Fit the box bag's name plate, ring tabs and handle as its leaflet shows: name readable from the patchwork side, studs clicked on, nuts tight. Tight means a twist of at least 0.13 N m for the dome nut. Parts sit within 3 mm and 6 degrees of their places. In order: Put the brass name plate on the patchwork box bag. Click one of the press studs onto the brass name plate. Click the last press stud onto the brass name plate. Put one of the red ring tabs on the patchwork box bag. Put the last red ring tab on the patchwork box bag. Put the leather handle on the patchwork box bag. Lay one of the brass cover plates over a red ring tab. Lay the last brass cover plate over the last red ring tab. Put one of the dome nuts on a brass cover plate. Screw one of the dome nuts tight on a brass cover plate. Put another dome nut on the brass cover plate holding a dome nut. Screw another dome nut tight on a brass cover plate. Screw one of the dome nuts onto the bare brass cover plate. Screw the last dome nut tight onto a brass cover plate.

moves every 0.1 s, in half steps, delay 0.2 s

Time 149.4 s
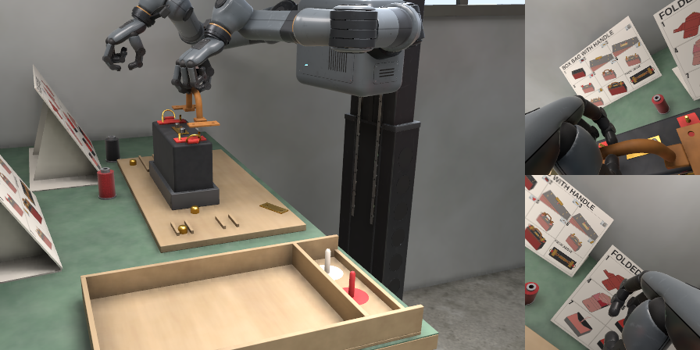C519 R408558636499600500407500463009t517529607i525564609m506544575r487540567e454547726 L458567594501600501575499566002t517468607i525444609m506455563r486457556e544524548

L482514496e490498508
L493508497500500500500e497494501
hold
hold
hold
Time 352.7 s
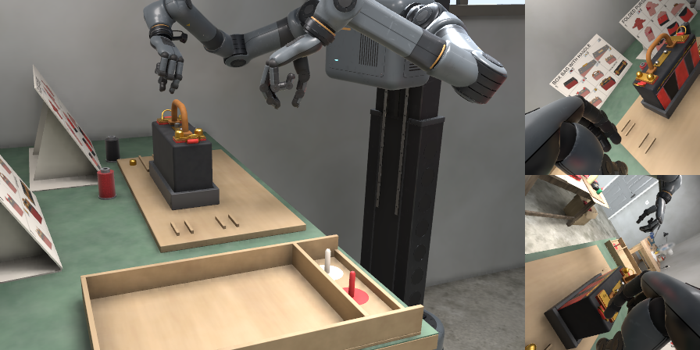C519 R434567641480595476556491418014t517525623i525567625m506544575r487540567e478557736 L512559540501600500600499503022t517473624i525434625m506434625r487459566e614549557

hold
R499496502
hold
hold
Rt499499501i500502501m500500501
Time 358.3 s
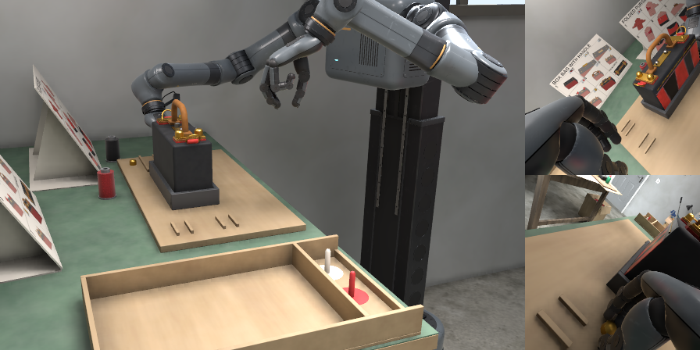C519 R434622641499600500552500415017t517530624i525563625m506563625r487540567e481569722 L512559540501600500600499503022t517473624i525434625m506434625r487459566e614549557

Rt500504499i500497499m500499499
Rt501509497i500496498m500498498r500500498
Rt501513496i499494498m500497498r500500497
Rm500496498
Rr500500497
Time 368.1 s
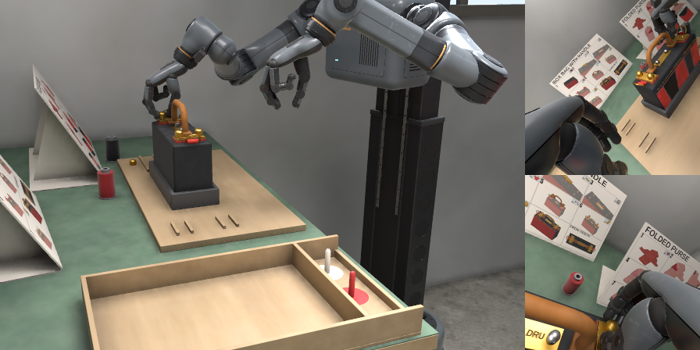C519 R436581613500600500401500488013t517533623i525563624m506562624r487541560e481565700 L512559540501600500600499503022t517473624i525434625m506434625r487459566e614549557

R499500502501384498500
R500502500498384499500t500501500i500496500m500499500
R497502501498386499500
R497500501498394499500t500500501i500498500m500498500r500500507
R500498500496432498500t500497501i500500499m500496501
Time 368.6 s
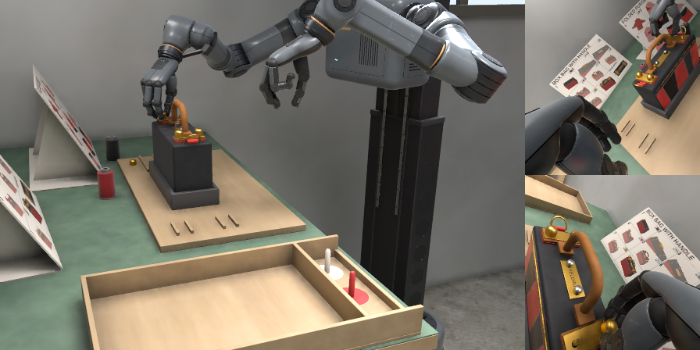C519 R436581614499600502461501408016t517532623i525565625m506564624r487541560e477561715 L512559540501600500600499503022t517473624i525434625m506434625r487459566e614549557

R500498500t501508498i499494498m500496499r500500505
Rt502521493i499488497m500491496r500500498
R502498501500506500500t503525490i499487496m500490494
R502500501500548500500t503522491i499488496
R502500501501592498500i499487496m500490496r500500497
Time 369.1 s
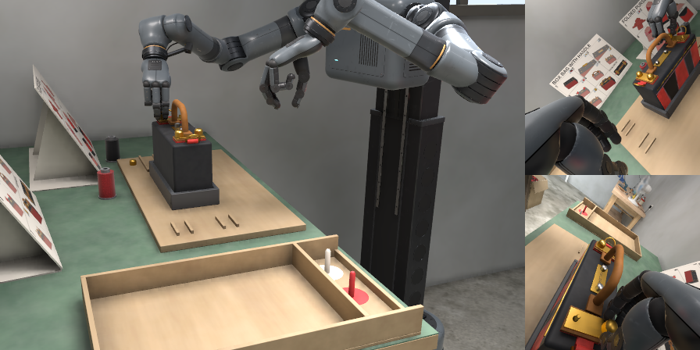C519 R436581613499600500512500401011t517534623i525562624m506560624r487540566e474556711 L512559540501600500600499503022t517473624i525434625m506434625r487459566e614549557

R503498499500610500500t503521492m500491496
R503500499500614500500t503522492i499486496m500490496r500500497
R501500498500614500500t503520492r500500497
R501498498502606501500t503518494i499488496m500492497
R500498500501566503500t503516494i499490496m500494497r500501498
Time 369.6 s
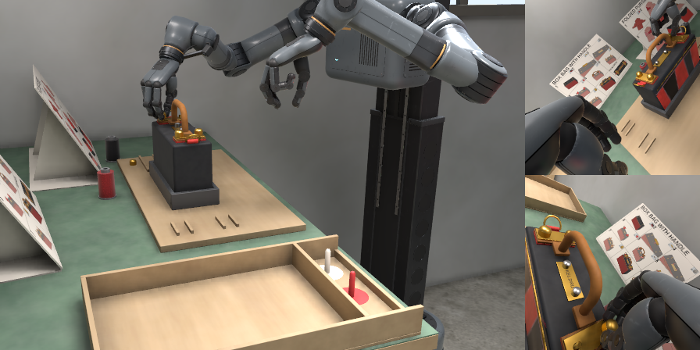C519 R436581613500600500437500422009t516535623i525562625m506560624r487540561e477562715 L512558540501600500600499503022t517473624i525434625m506434625r487459566e614549557

R500498500501524503500t502514496i499491497m500494498r500501498
Rt502512496i499492497m500495498
Rm500496498r500501499
R501500503501508498500t502509497i500494498m500497498
R499500502501548498500t500503499i500498499m500499499
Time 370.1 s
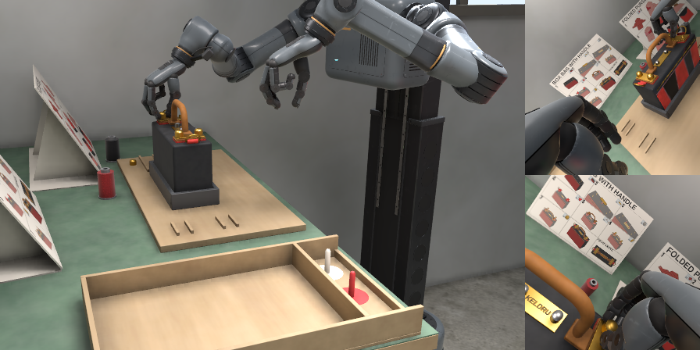C519 R436581613499600500407499463010t516534623i525561625m506560624r487541557e479564706 L512559540501600500600499503022t517473624i525434625m506434625r487459566e614549557

R500498500500576500500t500499500i500501500m500501500r500499501
R500496500502514501500t499499500
R501496503502430501500t500498500i500502500m500502500
R500496504500392500500t500498500i500502500m500502500
R499498506498384499500t500497500i500503500m500503500
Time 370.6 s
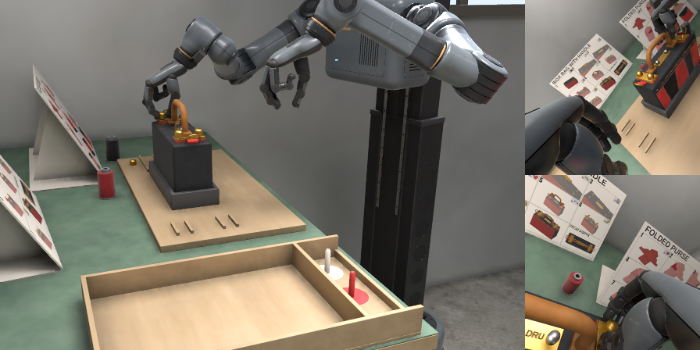C519 R436581613500600501401500489014t516532623i525563625m506562624r487541558e480565700 L512559540501600500600499503022t517473624i525434625m506434625r487459566e614549557

R501500503498384499500
R501500498498384499500t500499500i500499500m500499500
R498500499498386499500t500501500
R497500501498394499500t501502500i500497500r500499509
R498498499496432498500t500504500i499494500m500496500
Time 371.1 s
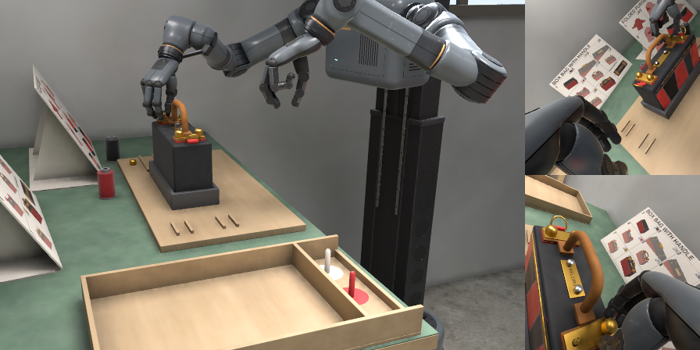C519 R436581614499600501461501408020t516529623i525566625m506565624r487541558e476561715 L512559540501600500600499503022t517473624i525434625m506434625r487459566e614549557

Rt500504500i500499499m500496500
Rt500503499i500498499m500499499
R502498501500500500500t502512496i500494498m500496498r500501498
Rt502513495i499493498m500496497r500500497
R500500500500508500500t502511496
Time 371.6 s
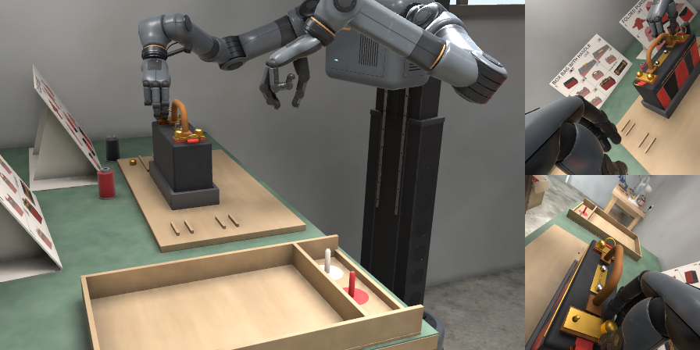C519 R436581613499600500512500401014t516532624i525563624m506561624r487540567e474556711 L512559540501600500600499503022t517473624i525434625m506434625r487459566e614549557

R502500501500548500500t502514495i499492497m500494497r500500497
R502500501502592501500t502517494i499491497m500493497r500500497
R503500499500610500500t502519493i499490497m500493497
R503500499500614500500t503522491i499488496m500491496r500500497
R503498499500614500500t504524489i499487495m500490495
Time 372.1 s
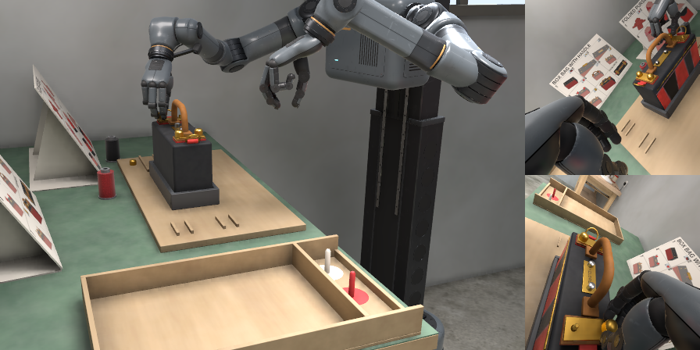C519 R436581613499600501476501403010t517534622i525562624m506560623r487540562e475559715 L512559540501600500600499503022t517473624i525434625m506434625r487459566e614549557

R501498498502614501500t503519492i499489496m500491496
R499498497502614501500t501506498i500496499m500497499r500500501
R498498499501600503500t500499500i500501500m500501500r500500502
R500496500501518503500t500499500i500502500m500502500
R501496503502432501500t500499500i500503500m500503500
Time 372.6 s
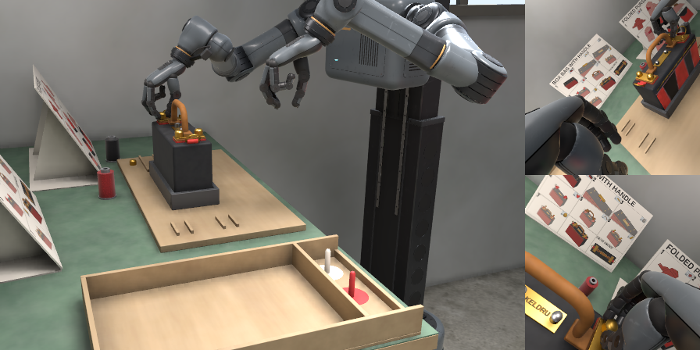C519 R436581613501600500403501476010t516534622i525562624m506560623r487540559e479564704 L512559540501600500600499503022t517473624i525434625m506434625r487459566e614549557

R500496504503394499500
R500498504501386498500i500501500e483482571
R499500502500384500500
R500500500498384499500t500497501i500501500m500503501r500500505
R497502501499386497500t501501500i500499500m500501501
